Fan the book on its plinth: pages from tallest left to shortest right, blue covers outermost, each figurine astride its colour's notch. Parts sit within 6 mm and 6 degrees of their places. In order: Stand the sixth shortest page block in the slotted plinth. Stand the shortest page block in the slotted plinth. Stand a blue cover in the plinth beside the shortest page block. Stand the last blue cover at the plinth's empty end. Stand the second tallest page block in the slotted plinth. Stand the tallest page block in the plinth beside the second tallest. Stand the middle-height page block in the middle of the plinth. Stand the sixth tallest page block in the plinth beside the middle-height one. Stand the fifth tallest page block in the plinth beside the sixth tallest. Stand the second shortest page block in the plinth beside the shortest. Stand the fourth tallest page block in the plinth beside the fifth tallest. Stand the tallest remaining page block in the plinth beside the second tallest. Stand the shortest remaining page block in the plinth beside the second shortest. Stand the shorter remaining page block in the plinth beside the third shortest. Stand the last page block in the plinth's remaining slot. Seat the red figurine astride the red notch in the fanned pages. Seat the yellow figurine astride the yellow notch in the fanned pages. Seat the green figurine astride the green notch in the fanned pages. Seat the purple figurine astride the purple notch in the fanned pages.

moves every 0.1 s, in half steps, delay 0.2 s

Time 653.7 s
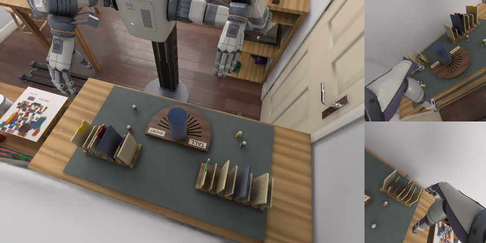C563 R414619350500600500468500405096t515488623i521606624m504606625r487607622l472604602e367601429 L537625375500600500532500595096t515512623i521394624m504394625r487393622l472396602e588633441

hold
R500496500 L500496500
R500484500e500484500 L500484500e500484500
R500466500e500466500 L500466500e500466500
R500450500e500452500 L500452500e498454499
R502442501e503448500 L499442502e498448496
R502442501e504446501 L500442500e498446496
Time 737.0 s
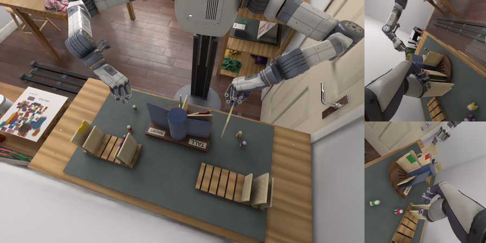C563 R437648349493592461596495471016t514531624i524562625m507562625r490540566l479540559e394613449 L550645345480591464592504461000t515461624i524447625m507446625r490458556l478459551e647614390

R393512459502500504500 L456516589500506500500
R397514460 L435518573500508500500e473506467
R410520461502500504500 L413522550499510502500
R423524464 L404524529499510502500
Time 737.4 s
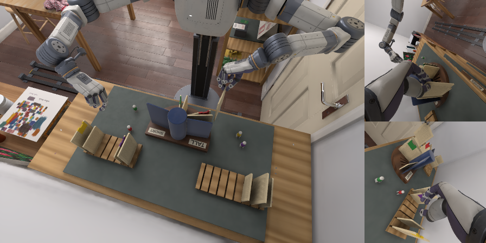C563 R416649341492592463596497472016t514531624i524562625m507562625r490540566l479540559e396614443 L543648364478591464590504457000t515461624i524447625m507446625r490458556l478459551e651614395

R447524473 L409526512499508502500
R466520482500500503500 L422524499499506502500
R484510491 L443520496499506502500
L464514496
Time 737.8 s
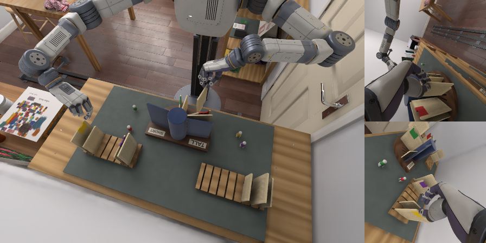C563 R402654334491593463596498472016t514531624i524562625m507562625r490540566l479540559e401615434 L525653369476590464587504451000t515461624i524447625m507446625r490458556l478459551e639618382

L484508497
hold
L500500500
L500500500
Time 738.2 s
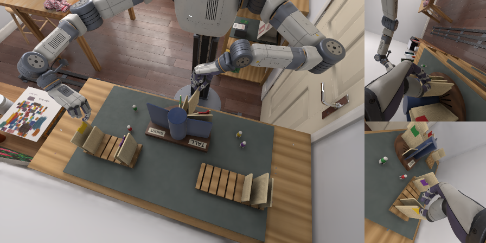C563 R401654334490592463596499472016t514531624i524562625m507562625r490540566l479540559e402615432 L518655368475590465586505449000t515461624i524447625m507446625r490458556l478459551e631621376

hold
hold
L491504492497500503500
L482506484495498503500
L476508479493496505500
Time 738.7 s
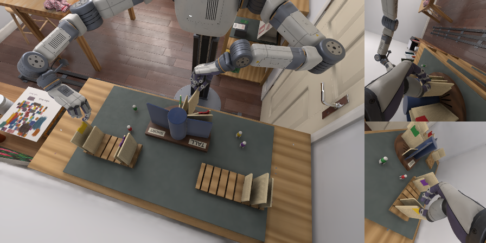C563 R401654334490592463596499472016t514531624i524562625m507562625r490540566l479540559e402615432 L518655368474590465586505449000t515461624i524447625m507446625r490458556l478459551e630621376

L476508479493496505500
L482508484495498506500
L491508489
L497514495t501484494i498508498r499499500l500499500
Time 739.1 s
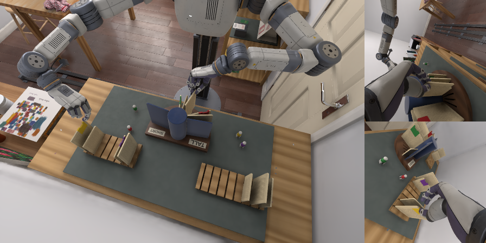C563 R401654334490592463596499472016t514531624i524562625m507562625r490540566l479540559e402615432 L514657365473588461587505451000t515461624i524447625m507446625r490458556l478459551e628623374

L500520500
L503516505
L505506504503500497500
L496500489512500492500
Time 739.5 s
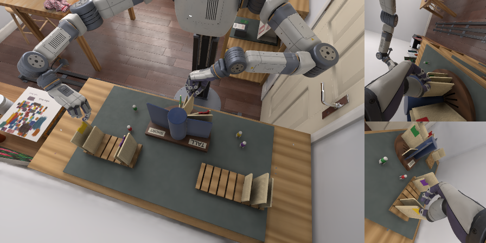C563 R401654334490592463596499472016t514531624i524562625m507562625r490540566l479540559e402615432 L512660363471587460587506451000t515461624i523447626m507446625r490457556l478458551e627625375

L485496474520500488500
L485494477518500491500
hold
hold
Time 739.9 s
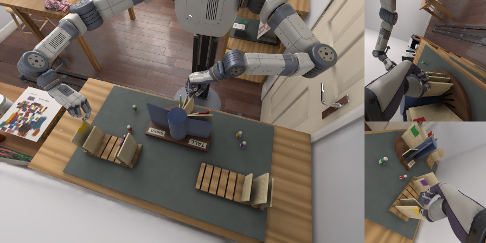C563 R401654334490592463596499472016t514531624i524562625m507562625r490540566l479540559e402615432 L512660362475591466587506451000t515461624i523447626m507446625r489457556l478458551e624625373

L502498501
hold
hold
hold
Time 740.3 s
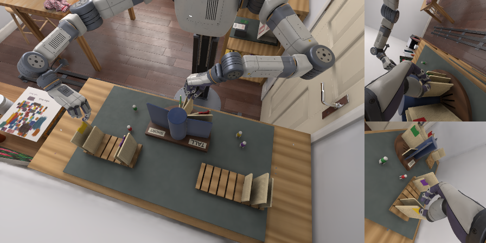C563 R401654334490592463596499472016t514531624i524562625m507562625r490540566l479540559e402615432 L511660361477592470587506452000t515461624i523447626m507446625r489457556l478458551e622624372

hold
R495522493501500496500 L502506501497500500500
R488542487501500493500 L502512501496500502500e507502504
R490548484500500494500 L500516500e506500502
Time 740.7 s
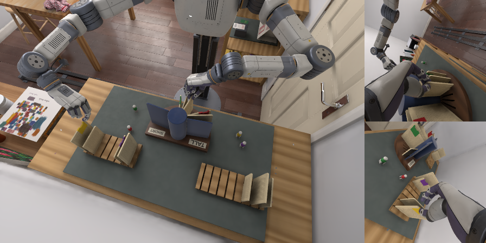C563 R401655334490592463596499472016t514531624i524562625m507562625r490540566l479540559e402615432 L511660361477592470587506452000t515461624i523447626m507446625r489457556l478458551e622624372

R493534486 L498514499
R498518493
R498506499500500500500
hold
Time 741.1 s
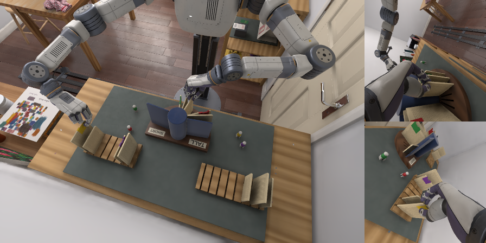C563 R399662331494593463596495472016t514531624i524562625m507562625r490540566l479540559e405619428 L511663361476592468587506452000t515461624i523447626m507446625r489457556l478458551e623625372

Rt501506500i500495500m500495500 Lt501488496i499506498m499507497
Lt500496499i500502499m499502499
Ri500495500m500494500 Lt500501500i500499500m500499500
Rt500505500i500495500m500494500 Lt500503500i500497500m500497500
